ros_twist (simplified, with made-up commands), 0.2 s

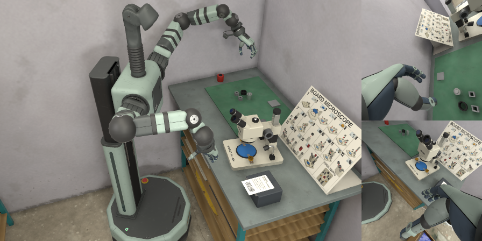R 378 -306 254, -48 5 -88, 71 60 -35, 81, tips 13 -10 103, 18 89 104, 3 90 105, -11 90 102. L 506 457 289, 3 2 -100, -94 33 -3, 48, tips 13 -9 104, 20 -69 105, 5 -70 105, -8 -34 55. Base. Camera 527 -1217 1209, -18 75 -64, 98 20 -4

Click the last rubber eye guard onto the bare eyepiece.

right_twist: {linear: {x: 0.000, y: 0.000, z: 0.000}, angular: {x: 0.00, y: 0.00, z: 0.00}}
right_gripper: {position: 0.081}
right_thumb: {thumb_x: 0.000, thumb_y: 0.000, thumb_z: 0.000}
right_index: {index_x: 0.000, index_y: 0.000, index_z: 0.000}
right_middle: {middle_x: 0.000, middle_y: 0.000, middle_z: 0.000}
right_ring: {ring_x: 0.000, ring_y: 0.000, ring_z: 0.000}
left_twist: {linear: {x: 0.007, y: 0.066, z: -0.236}, angular: {x: -0.05, y: 0.08, z: 0.12}}
left_gripper: {position: 0.048}
left_thumb: {thumb_x: 0.000, thumb_y: 0.000, thumb_z: 0.000}
left_index: {index_x: 0.000, index_y: 0.000, index_z: 0.000}
left_middle: {middle_x: 0.000, middle_y: 0.000, middle_z: 0.000}
left_ring: {ring_x: 0.000, ring_y: 0.000, ring_z: 0.000}
cmd_vel: {linear: {x: 0.000, y: 0.000}, angular: {z: 0.00}}
